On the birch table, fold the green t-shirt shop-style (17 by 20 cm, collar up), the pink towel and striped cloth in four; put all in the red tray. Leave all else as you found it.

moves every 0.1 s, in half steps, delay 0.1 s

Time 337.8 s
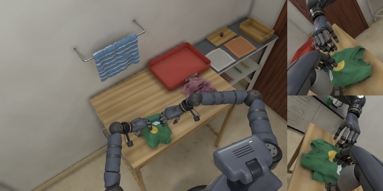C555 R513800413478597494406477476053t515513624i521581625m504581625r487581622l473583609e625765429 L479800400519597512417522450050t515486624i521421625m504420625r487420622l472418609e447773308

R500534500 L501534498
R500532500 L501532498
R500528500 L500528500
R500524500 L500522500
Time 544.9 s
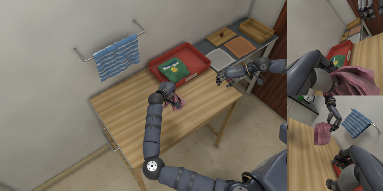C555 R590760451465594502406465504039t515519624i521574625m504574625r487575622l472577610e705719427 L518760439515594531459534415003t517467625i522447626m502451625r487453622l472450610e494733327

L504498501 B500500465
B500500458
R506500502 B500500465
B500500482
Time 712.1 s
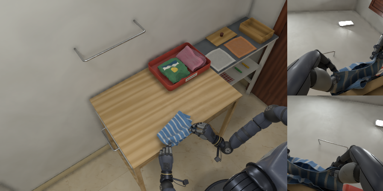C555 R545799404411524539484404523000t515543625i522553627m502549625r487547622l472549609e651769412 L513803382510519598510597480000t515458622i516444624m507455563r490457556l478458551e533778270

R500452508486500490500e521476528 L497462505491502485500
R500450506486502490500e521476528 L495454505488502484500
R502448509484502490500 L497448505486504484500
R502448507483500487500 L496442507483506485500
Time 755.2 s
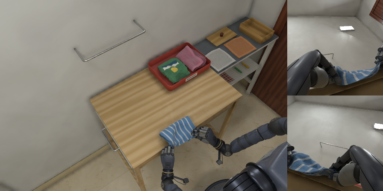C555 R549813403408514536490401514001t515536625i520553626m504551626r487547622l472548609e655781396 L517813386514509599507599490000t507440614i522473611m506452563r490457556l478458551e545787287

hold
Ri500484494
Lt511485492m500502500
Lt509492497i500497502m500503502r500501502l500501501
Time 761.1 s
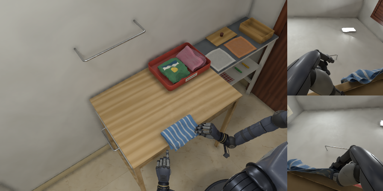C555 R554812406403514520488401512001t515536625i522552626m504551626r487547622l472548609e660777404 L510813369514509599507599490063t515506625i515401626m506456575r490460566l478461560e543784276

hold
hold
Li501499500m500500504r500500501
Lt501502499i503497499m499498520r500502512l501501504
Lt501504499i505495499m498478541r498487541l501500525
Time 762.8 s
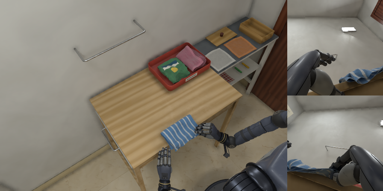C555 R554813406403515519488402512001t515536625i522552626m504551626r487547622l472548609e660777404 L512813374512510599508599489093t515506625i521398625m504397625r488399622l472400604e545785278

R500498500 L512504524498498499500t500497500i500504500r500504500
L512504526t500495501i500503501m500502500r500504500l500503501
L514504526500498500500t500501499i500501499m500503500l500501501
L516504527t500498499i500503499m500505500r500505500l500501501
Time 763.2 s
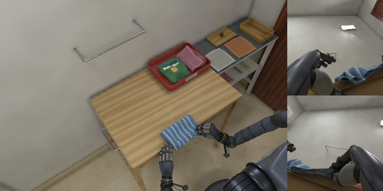C555 R554812406403515519488402512001t515536625i522552626m504551626r487547622l472548609e660777404 L515814379511510599508599489086t515502625i521402626m504399625r488403622l472403606e546786281

R500500500 L515506529t500499499i500502499m500505500l500503502
L515506529t500497500i500503500m500505500r500505500l500502501
L515504529t500496500i500505500m500505500l500504502
L514504526t500495500m500505500r500504500l500503501
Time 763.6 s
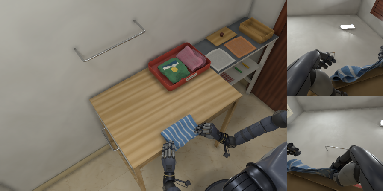C555 R554812406403515519488402512001t515536625i522552626m504551626r487547622l472548609e660777404 L518815385510510599508599489078t515499625i521407626m504405625r488409622l472405607e548788286

L513504522i500504500m500505500l500504501
L510502515t500496500i500505500m500505500r500504500l500504501
L506500508t500496500i500505500m500505500l500503501
L503498503t500496500i500505500m500505500r500505500l500505501
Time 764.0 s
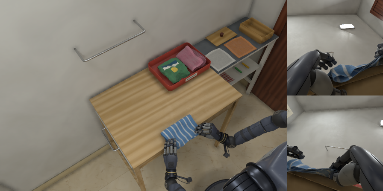C555 R554812406403515519488401512001t515536625i522552626m504551626r487547622l472548609e660777404 L520816388510510599508599489066t515494625i521413625m504412625r488413622l472410609e548788288

L502496501t500496500i500504500m500505500
L502494501t500496500i500505500m500505500r499505500l500505500
L502492501t500496500m500504500
L502490501t500496500i500505500m500505500r500504500l500504500
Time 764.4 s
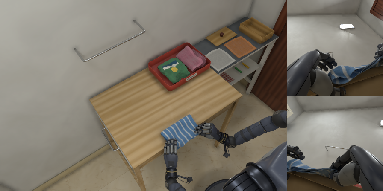C555 R554812406403515519488401512001t515536625i522552626m504551626r487547622l472548609e660777404 L521814388510510599508599489055t515489625i521419625m504418625r487418622l472417609e549788287

L500492500t500496500
L500494500t500496500i500505500m500505500r500505500l500504500
L501494498t500496500
L502494499t500496500i500505500m500505500r500505500l500505500
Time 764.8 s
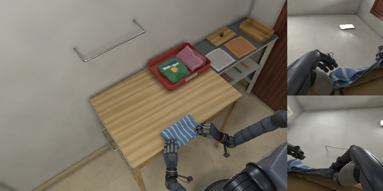C555 R554812406403515519488401512001t515536625i522552626m504551626r487547622l472548609e660777404 L521813388510510599508599489045t515484625i521424625m504423625r487423622l472421609e549788286

L502494499t500496500
L502492499t500496500i500505500m500505500r500505500l500505500
L501494496t500496500
L501496496m500501500r500506500l500506500
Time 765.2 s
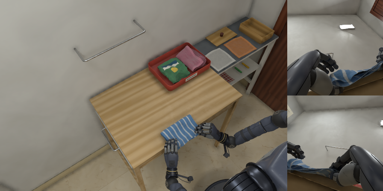C555 R554812406403515519488401512001t515536625i522552626m504551626r487547622l472548609e660777404 L521812388510510599508599489036t515480625i521429625m504428625r487428622l472426609e549788285

Lt500490498i500505499m500503499r500506500l500506500
Lt500497500i500502500m500501500r500503500l501503500
Lt499500500i500499500r500497500l501497500
hold
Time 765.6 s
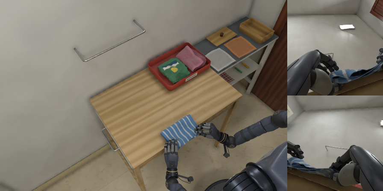C555 R554812406403515519488401512001t515536625i522552626m504551626r487547622l472548609e660777404 L521812388510510599508599489030t515475624i521431625m504430625r487432622l473430609e550788284

Lt500502500
hold
Lt500498500i500501500r500506500l500506500
Lt501491498i500504499m500502499
Lt500497500i500501500m500501500
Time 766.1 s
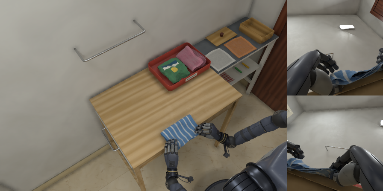C555 R554812406403515519488401512001t515536625i522552626m504551626r487547622l472548609e660777404 L521812388510510599508599489029t515475624i521431625m504430625r487433622l473432609e550788284

Lt501491498i500504499m500503499r500502500l500502500
Lt500501500i500499500m499500500
Lt500493499i500504500m500502500r500501500l500501500
Lt499501502i500502501m500503501
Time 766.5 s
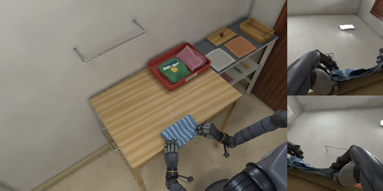C555 R554812406403515519488401512001t515536625i522552626m504551626r487547622l472548609e660777404 L521812388510510599508599489022t516470623i521433625m504432625r487435622l473434609e550788284

L499500502m500504501
Lt500501500m500501500r500503500l500502500
L500500500t501490497i500506499m500503499r500505500l500504500
Lt501482494i500510497m500505498l500505500
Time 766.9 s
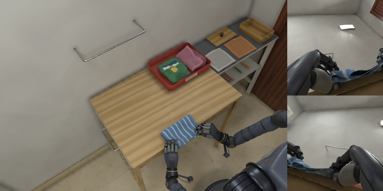C555 R554812406403515519488401512001t515536625i522552626m504551626r487547622l472548609e660777404 L521812388510510599508599489019t515469624i521435625m504435625r487437622l473435609e549788284

Lt501482494i500510497l500503500
L500500500m500504499
Li500505498r500501500l500501500
L500502500t501491497
Li500506498m500503499r500501500l500501500
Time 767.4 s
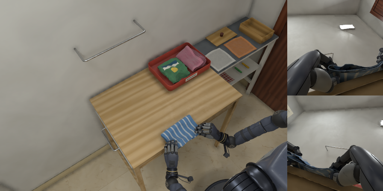C555 R554812406403515519488401512001t515536625i522552626m504551626r487547622l472548609e660777404 L521812388510510599508599489002t516457621i521441624m504439624r487441622l472439609e549788285

Lt501491497r500501500l500501500
L499500502i499507498r500502500l500501500
Ll500501500
L500500500t501491496i499508498m500503499l500501500
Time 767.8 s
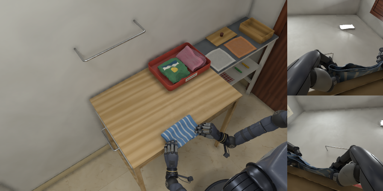C555 R554812406403515519488401512001t515536625i522552626m504551626r487547622l472548609e660777404 L521812388510510599508599489001t516457621i520441624m504440624r487443622l472441609e549788285

hold
Lt501490496
Li500508497l500501500
Lm500503499r500501500
Li500509497
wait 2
R499496502 L498494501498500499500t501489496e507500498
R499490502498502501500 L498488501
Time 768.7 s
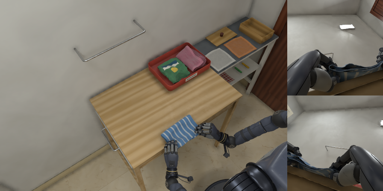C555 R554812406403514520488402512001t515536625i522552626m504551626r487547622l472548609e660776405 L521811388510511599508599488001t516457622i521441625m504441624r488444622l472442609e550788285

R497484503496502501500 L499482502499502498500
R497482503496502499500 L499482504497502497500m500504499r500501500l500501500
R496480507496504499500 L497478505495502497500
R496476509494504498500 L494474507495502497500
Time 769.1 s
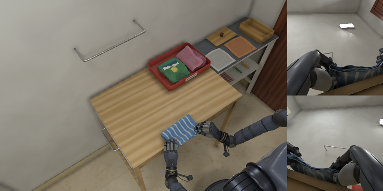C555 R553808407404515521488402516001t515536625i522552626m504551626r487547622l472548609e662776406 L520807389512514598510598485001t516457622i521441625m504441624r488445622l472443609e550787282

R494474509494504498500 L494472509493500494500t501488495
R493470511494504498500 L494472509493500494500i500510497
R493470513493504496500 L492472508493502494500
R492472514493502494500 L491472510491502494500
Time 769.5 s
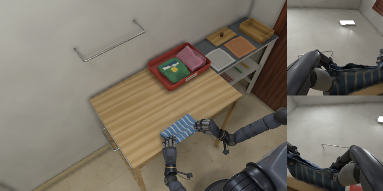C555 R552803410404518523487403521001t515536625i522552626m504551626r487547622l472548609e665774408 L519802391514518597513597480001t516457622i521441625m504441624r488445622l472443609e548786278

R492474514493502494500 L491474512491500494500
R493476513493502496500 L493476511493500494500m501504499
R494480509493502496500 L494480509493502494500
R494484509495502495500 L494486509495502497500r500501500l500501500
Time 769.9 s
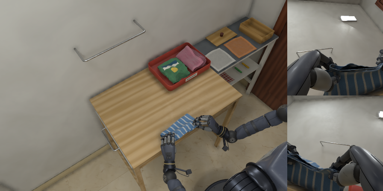C555 R550798412405523523483405526001t515536625i522552626m504551626r487547622l472548609e667772411 L517797393515523596518595474001t516457622i521441625m504442625r488445622l472443609e545785276

R494486509497502495500 L494488507497500497500t501487495
R496488507497500497500 L496492507497500497500
R499492504 L499494504
R499498502 L499498502498500499500i499510497
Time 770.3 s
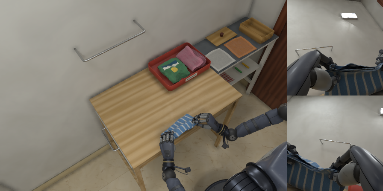C555 R550796414406526523481406528001t515536625i522551626m504551626r487547622l472548609e668771412 L516796395516525595519594472001t516457622i521441625m505442625r488446622l472444609e543784276

Lm500504498
L501500498i499511496
hold
R499496502499502498500 L499494502
